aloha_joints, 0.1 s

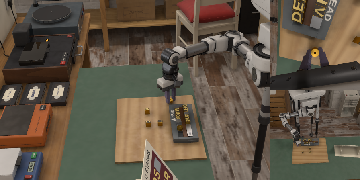R joints 101 84 -87 122 -93 96 -85, 556 -265 32, 0 0 -100, 96 27 0, 22. Torso joints 626. Base. Camera 1080 1266 1150, -19 -81 -55, -96 26 -5
[1.758, 1.468, -1.516, 2.124, -1.630, 1.669, -1.486, 0.20, 0.626, 0.000, 0.000, 0.000]

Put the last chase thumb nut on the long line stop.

[1.749, 1.493, -1.463, 2.125, -1.581, 1.701, -1.493, 0.00, 0.627, 0.000, 0.000, 0.000]
